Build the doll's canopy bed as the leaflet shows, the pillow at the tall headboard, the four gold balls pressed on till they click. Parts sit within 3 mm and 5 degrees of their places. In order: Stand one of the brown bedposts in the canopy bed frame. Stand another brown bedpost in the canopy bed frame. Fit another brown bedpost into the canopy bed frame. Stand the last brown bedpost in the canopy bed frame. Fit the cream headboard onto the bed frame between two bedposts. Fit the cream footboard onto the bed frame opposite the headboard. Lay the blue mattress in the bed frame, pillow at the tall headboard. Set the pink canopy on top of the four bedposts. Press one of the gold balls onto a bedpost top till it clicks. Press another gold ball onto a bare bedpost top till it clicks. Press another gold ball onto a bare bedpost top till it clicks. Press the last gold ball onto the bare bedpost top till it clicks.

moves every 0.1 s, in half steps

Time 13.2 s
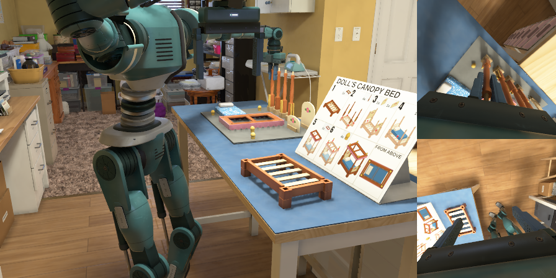C517 R512529445500600501405500467110e440497439 L579575727501600500571500430016e515514688

L501454498
L497442497
L492446492
L476464473500498500500e451484520
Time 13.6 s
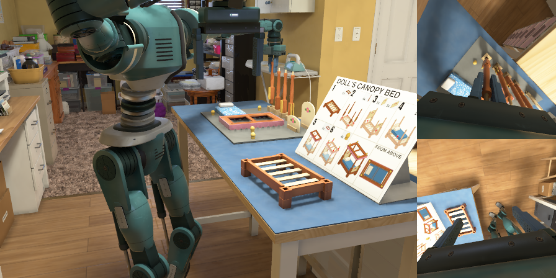C517 R512529445500600501405500467110e440497439 L579564726501600500571500430016e513512689

L457486451e420476529
L441496435498498499500e404476528
L433498424e404474520
L440500414496496501500
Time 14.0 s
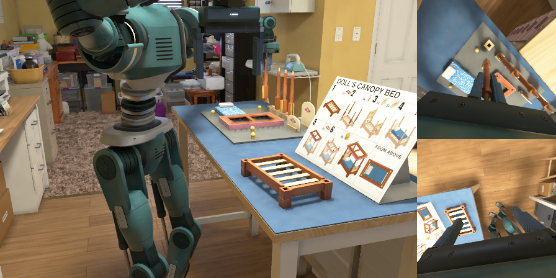C517 R512529445500600501405500467110e440497439 L568561714501600501572499431016e494507694

L458500402498496501500
L484498395
L505500394498498501500
L520500394498496501500
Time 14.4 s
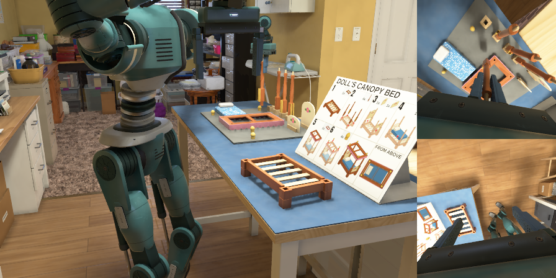C517 R512529445500600501405500467110e440497439 L562561693501600500573500432016e487504695

L526500393
L528498394500498500500
R500500500 L528498394
L528498396498498499500
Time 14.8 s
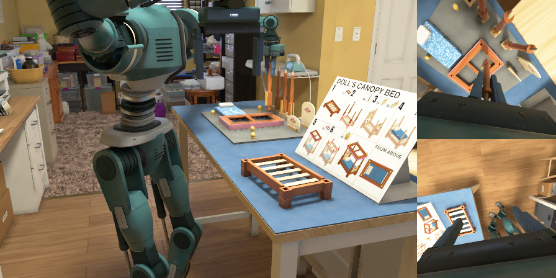C517 R512529445500600501405500467110e440497439 L568561670500600500575500434016e496506694

L526498395498496499500
L526498395
L526498395500498500500
L528498396500498500500
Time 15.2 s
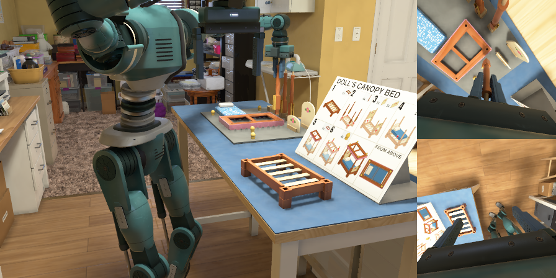C517 R512529445500600501405500467110e440497439 L573560648500600500576500435016e511511690

L526498395498496499500
L525498397
L525498397501498498500e580526449
L522498417501498498500e564514453
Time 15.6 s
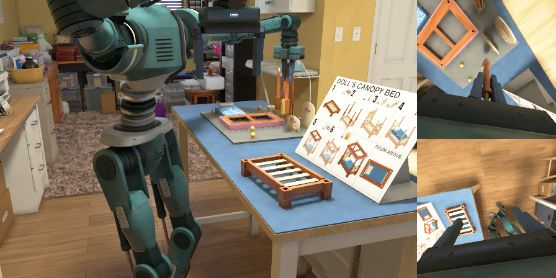C517 R512529445500600500405500467110e440497439 L578560626500600500578500437016e527518680

L512498456
hold
L498500501
hold
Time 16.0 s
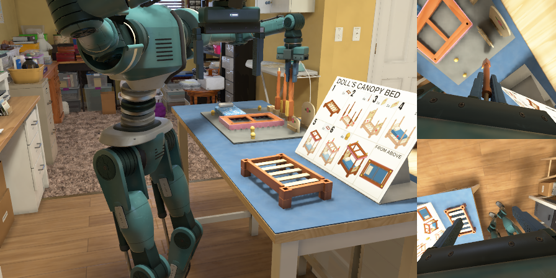C517 R512529445500600500406500467110e440497439 L579560620501600500578499437016e531518677

B502498497
B507492490
B513484481
B518476474
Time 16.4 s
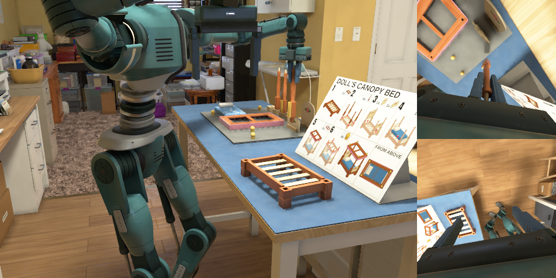C517 R509529440500600500405500470110e438497435 L582560613501600499576499435016e535518671

B520474471
B518477474
B512484482
hold
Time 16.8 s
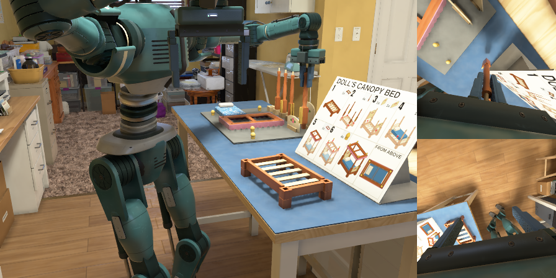C517 R502530422500600501403500477110e430497424 L587560590501600500571500430016e545518652

hold
hold
hold
hold
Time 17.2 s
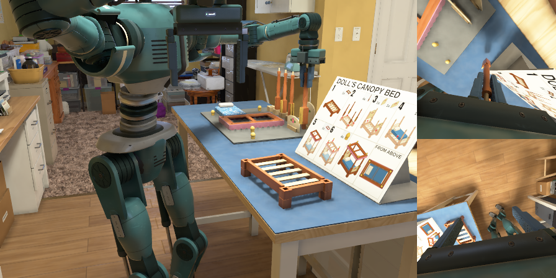C517 R502529423500600500403500477110e430497425 L587560591501600499571499430016e545518652

L501500498
hold
hold
hold
